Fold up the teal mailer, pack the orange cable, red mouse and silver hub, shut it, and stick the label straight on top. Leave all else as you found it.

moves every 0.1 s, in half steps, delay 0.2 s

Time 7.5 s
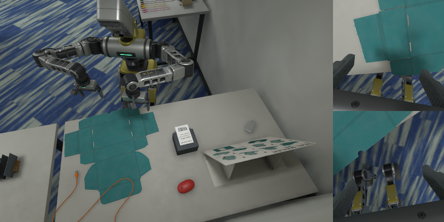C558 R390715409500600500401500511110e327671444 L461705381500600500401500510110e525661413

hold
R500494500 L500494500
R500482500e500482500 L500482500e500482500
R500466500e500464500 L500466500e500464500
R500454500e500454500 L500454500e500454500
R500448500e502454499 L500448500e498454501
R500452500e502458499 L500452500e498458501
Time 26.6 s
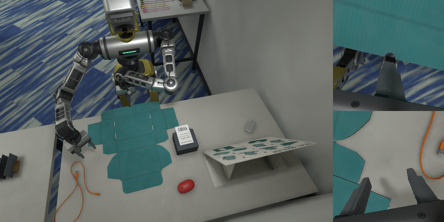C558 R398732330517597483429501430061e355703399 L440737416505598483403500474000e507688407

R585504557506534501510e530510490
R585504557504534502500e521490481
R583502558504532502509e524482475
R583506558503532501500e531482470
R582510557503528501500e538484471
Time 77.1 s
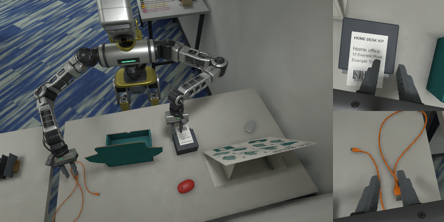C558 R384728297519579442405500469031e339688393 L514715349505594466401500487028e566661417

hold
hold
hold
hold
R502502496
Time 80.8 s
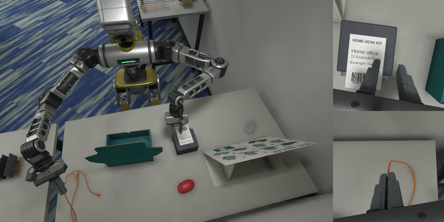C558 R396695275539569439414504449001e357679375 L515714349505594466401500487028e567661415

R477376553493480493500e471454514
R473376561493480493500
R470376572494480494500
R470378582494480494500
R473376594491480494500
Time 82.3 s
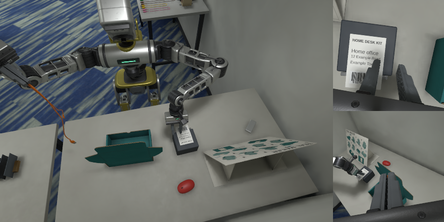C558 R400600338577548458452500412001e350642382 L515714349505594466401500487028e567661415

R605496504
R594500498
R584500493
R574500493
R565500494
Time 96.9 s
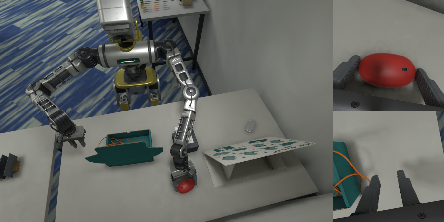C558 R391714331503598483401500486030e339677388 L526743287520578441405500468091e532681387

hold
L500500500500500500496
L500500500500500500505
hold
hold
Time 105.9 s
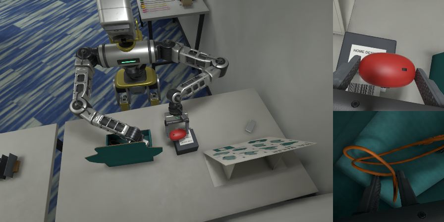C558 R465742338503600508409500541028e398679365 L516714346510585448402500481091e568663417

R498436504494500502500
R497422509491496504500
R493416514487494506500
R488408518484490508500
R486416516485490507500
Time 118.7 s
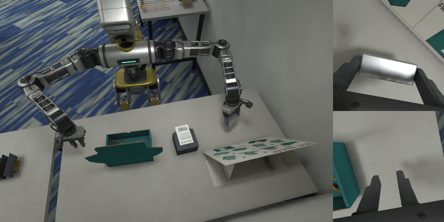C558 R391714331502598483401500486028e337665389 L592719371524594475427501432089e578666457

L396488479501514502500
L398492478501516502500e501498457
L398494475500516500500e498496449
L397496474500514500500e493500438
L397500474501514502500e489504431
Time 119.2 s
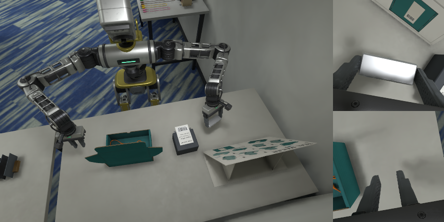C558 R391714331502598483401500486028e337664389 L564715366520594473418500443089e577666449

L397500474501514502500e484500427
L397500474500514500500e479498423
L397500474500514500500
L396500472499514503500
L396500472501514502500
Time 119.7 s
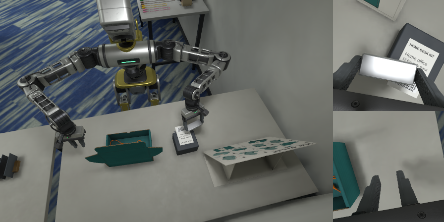C558 R391714331502598483401500486028e337664389 L539715360516594471412500453089e574666430

L397500474500514500500
L397498474500514500500
L397498474500514500500e439494425
L397500474500514500500
L397500474499514503500
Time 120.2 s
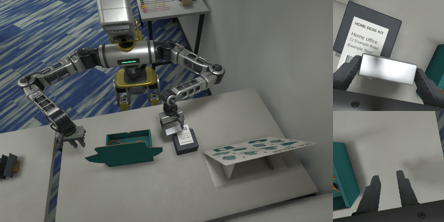C558 R391714331502598483401500486028e337665389 L508715351512594469406501466089e561667408

L397502474499514503500
L397502476500512500500
L396504479500510500500e415494450
L397504481500508500500
L397504481498506501500
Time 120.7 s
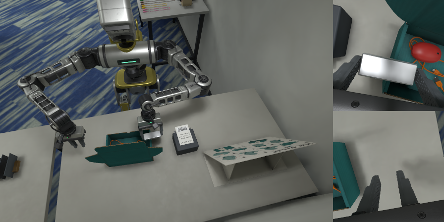C558 R391714331502598483401500486028e337665389 L482715345508595468403500477089e541667390

L396506484498506501500
L402510485498506501500
L410518487500506500500
L430534488
L449548490
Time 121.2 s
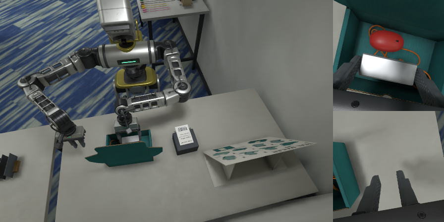C558 R391714331502598483401500486028e337665389 L452717339506595468401500484089e517667381

L472566494498502501500e472530501
L488576496e488532503
L498570497
L500554500
L500534500
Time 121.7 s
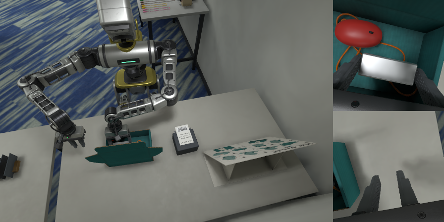C558 R391714331502598483401500486028e337665389 L440732337505594468401500486089e504674380

L500520500500500500512
L500508500
L501504502
hold
hold
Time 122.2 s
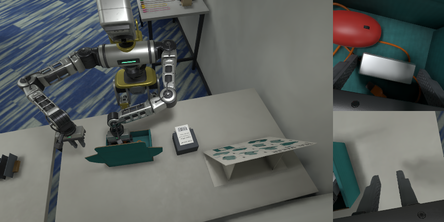C558 R391714331502598483401500486028e337665389 L439740337505594467401500486101e503679381

hold
hold
R508490497496486493503 L499454503
R514482496492472488504 L500410504500502500497
R515478497489466486500 L503398505498506501500e517444494
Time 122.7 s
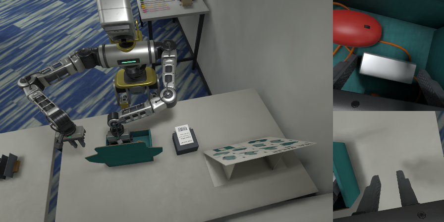C558 R391714331502598483401500486028e337665389 L440741337505594468401500486101e503679381

R517478496489466486500 L508412502497510502493
R517478496489466486500 L516426495493518504500
R517478496491468487500 L523442492491526508491
R517478496491468487500 L528452489489530509500
R517478496489466486503 L529456486487532509491
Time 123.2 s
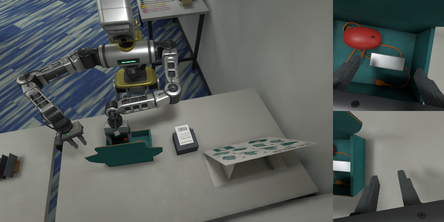C558 R395709330520595477410509458032e334665393 L441718337500594465400498495091e510668380

R515478497489466486500 L527458487487534509500
R515478497490468485500 L528456489487534509492
R517476496491468487500 L530458488488534508500
R516476499490466488500 L530458488488534508491
R516478499489466486500 L528458489487534509500e555496526
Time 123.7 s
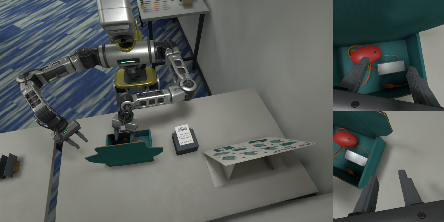C558 R400703329540589478429515431035e332666395 L449705334480588457404491526065e527665383

R516478499490466485500 L530458490487534509492e552496526
R516476499490466485500 L530456490487534509500
R516478499490468488503 L530458490487534509491
R514478500490468488500 L530458490487534509500
R514476500490466485500 L530456490488534508492
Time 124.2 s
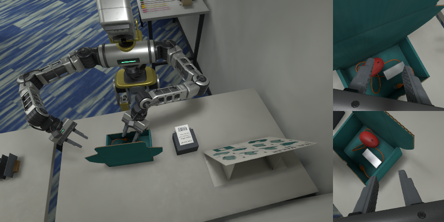C558 R404696328557581485456515411035e332666395 L457693331459580456418489556048e541664390

R514476500490466485500 L528456491488534508500
R514478503490466488500 L529456493487536509491
R513478501489468486500 L531458492487536509500
R513478499490468485503e516496480 L531458492487534509492
R514480489491470487500e525496472 L531456492487534509500
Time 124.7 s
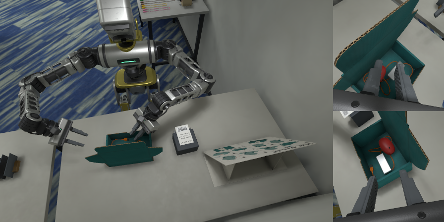C558 R407690329569573496484510402038e335668391 L464682329442572462438491578022e548666395

R514484474491476487500 L532456494487534509493
R518494448496484486500 L530458495487534509500
R520504428499492487496 L525460491488534508495
R529514431501498490500 L510468479490528507500
R537524447500500493493 L490478466491520504500
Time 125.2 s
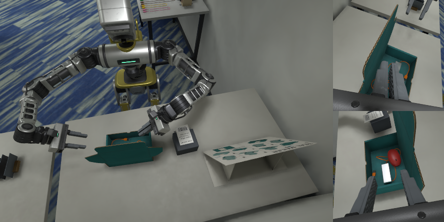C558 R412685323578562511512502401041e344669382 L474669328425561477470499595004e549668395

R547534474 L463494450494512502500
R554540496500502500494 L442510440
R557542506 L432536446
R555540507e509514496 L437550462500500500500e450508478
R539528506 L463538479
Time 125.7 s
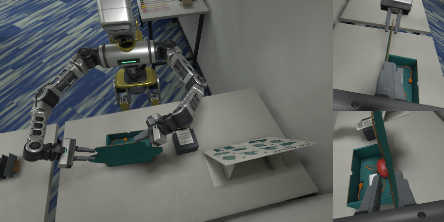C558 R423692312581558512514501401024e357672373 L468665317419557487487504599000e534664386

R522514505 L488514493
R508504502
hold
hold
R500500500500500500476
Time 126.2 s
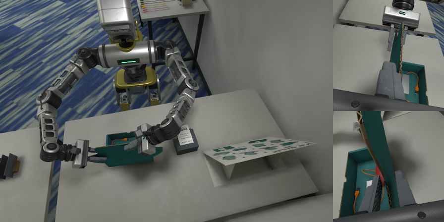C558 R432699313581558512514501401024e359675373 L460672312419557487487504599000e526665383

hold
hold
hold
hold
hold
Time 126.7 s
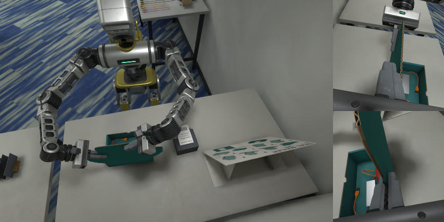C558 R432699313581558512514501401002e359675373 L460673312419557487487504599000e527665383

L498500518
L494502539
L494508549
L494514549500500500500
L494524547
R498500497 L494534542
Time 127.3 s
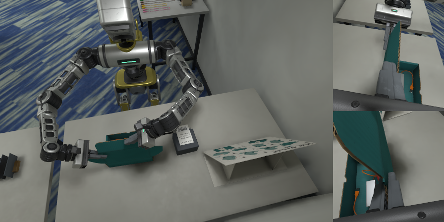C558 R432699313581558512515500401002e359675373 L459673318419557486486504599000e533668386

R498500497504504500500 L495542537
L497546528e524524518
L499550520e520520516
L500550514
L500548507
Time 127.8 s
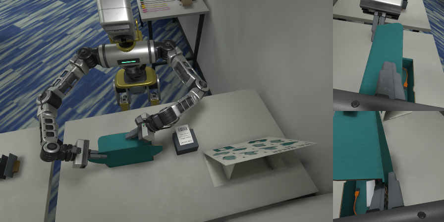C558 R432699314581558512515500401002e359675373 L457682329419557485486505599000e541675391

L500546500
L501530497
hold
L502508499
hold
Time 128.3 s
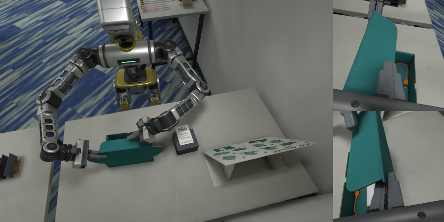C558 R432699313581558512514501401002e359675373 L457690330419557486486504599000e543680393

hold
L522478505
L546450508
L560436501
L562444493501500497510
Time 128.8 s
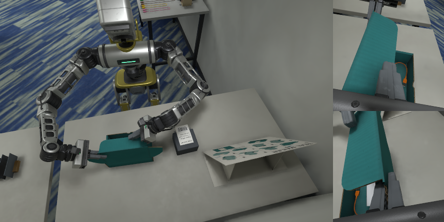C558 R432699313581558512513501401002e359675373 L460687331419557486486504599000e544680393

L566476484503500486509
R500500500502500499522 L570510479506500472507
L571528478509500466500
R497500499500500500500 L570528479510500465508e489462490
R480494499499500513500 L570530479508500464500e488462489
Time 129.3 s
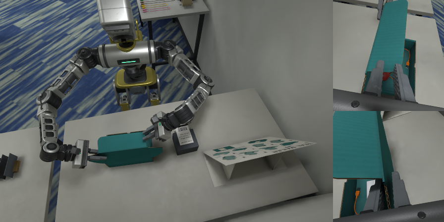C558 R432699313581558512513501401024e359675373 L478681328428568488487503599017e547672394

R462490496496498524500e498484501 L566530481507500467500e485468488
R455486493495498529500e499464498 L550534482506498472500
R454486492496500531500 L528540484505498478500
R452484493496500531500 L499548491
R452488495496500531500 L481552496
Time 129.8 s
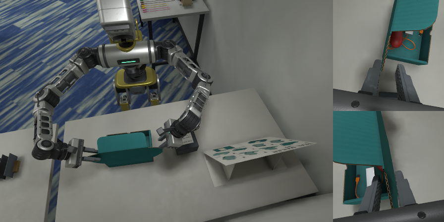C558 R424696312570571510514501401024e358670372 L494689323450587494486499599025e544663392

R458492494495500529500 L482540498
R465496494496500527500 L487522499500500500475
R484512498498498518500 L494508499
R501526502499498510500
R508528502500500504500
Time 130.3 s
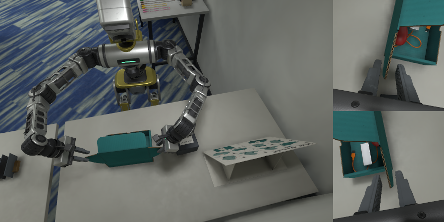C558 R413694311549587507513501401024e359662372 L491699322453588495486499599011e542667390

R508518502
R506508501
R500504500
hold
R500500500500500500476
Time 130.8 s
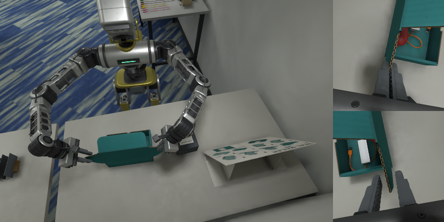C558 R414699311546588507514501401024e360663371 L491699322453588494486499599002e542667390

hold
hold
hold
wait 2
R502500506500516500500 L497500507500486500500
R501500513500530500500 L494500513500470500500
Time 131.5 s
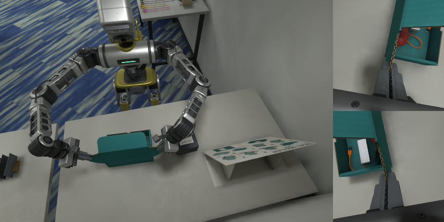C558 R414699311546588507514501401002e360663371 L492699322453588494486499599002e542667390

R504500517500536500500e460496523 L494500516500464500500
R504500514502536499500e465492523 L493500514502464499500e526498519
R504500514502536499500 L492500513502464499500
R504500514500536500500 L492502513500464500500
R505500516500536500500 L490502514500464500500
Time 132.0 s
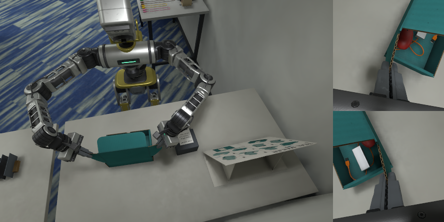C558 R414699314546588494485501401002e351663376 L491699325457588482459499591002e549669395

R507500515500536500500 L489502512500464500500
R509500513499536498500 L489502512500464500500
R510500515499536498500 L489502512498464501500
R510500515499536498500 L489502512497464499500
R510500515497536499500 L488502510497464499500
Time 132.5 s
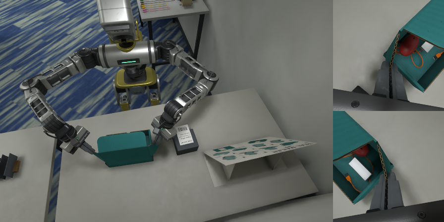C558 R416699318542588477453500412002e344662382 L488699329466588467431500572002e553668399

R510500515497534499500 L486502511498464501500
R510502515496534498500 L486504511496466500500e495488496
R510504515493534497500e496488505 L484504513494466502500
R513504516493534497500e502492499 L484504513492466503500
R513504516493536497500e502498496 L484504513494466502500
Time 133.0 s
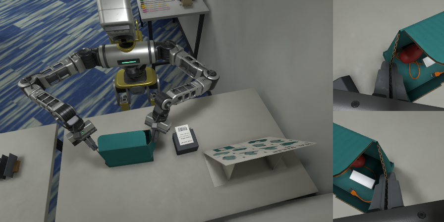C558 R418700322533586461427497432002e341662384 L485699332479586454411503546002e554666399

R511506517493536497500e507498493 L484506513491466501500
R511506517492532495500 L484508513489466502500
R513508516490532495500 L484510513488466503500
R511508514488532493500 L486510511488468503500
R513510516487532492500 L486512511486468504500
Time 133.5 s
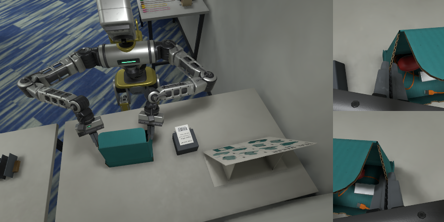C558 R420701327521581445409496460002e342660384 L481701335495581442401504514002e550665396

R511512514485530491500 L486514511483470504500
R510514512482526490500 L488516510479474504500
R508518509479524490500 L488518508477476505500
R507520507476520489500 L489520505474478505500
R503524505471512492500e512526492 L493524504469488501500e486518493
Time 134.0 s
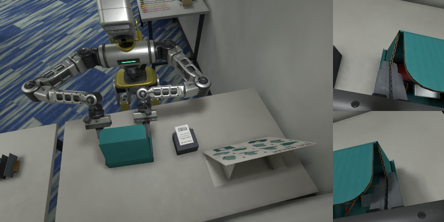C558 R423704331510570429401500487002e346664380 L478704339510570429401500486002e544669391

R500528504468504495500 L498528504467496497500e492524498
R499532503466500496500 L501532502466500496500
R498532501465498497500 L501534502465502494500
R499534498466498498500 L502534499467502493500
R500534496467498497500 L502534496467502493500
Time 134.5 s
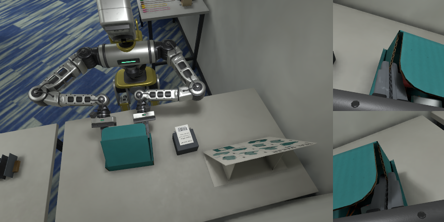C558 R424711332508544411400505493002e348673379 L476711340516545412402495480002e539676390

R498534494467498497500e513538501 L501534494467502493500
R498532494468498499500 L501532494470502493500
R500520496480500499500 L502520496481502496500
R501508497494500499500
L499500498
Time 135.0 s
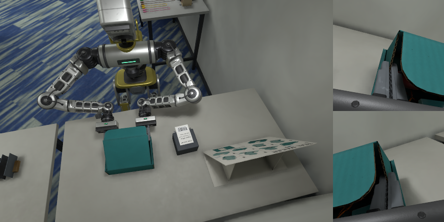C558 R424719331511514402401504489002e350684380 L477719339516514402401496483002e536686390

hold
R500502500500500500520
hold
L500500500
hold
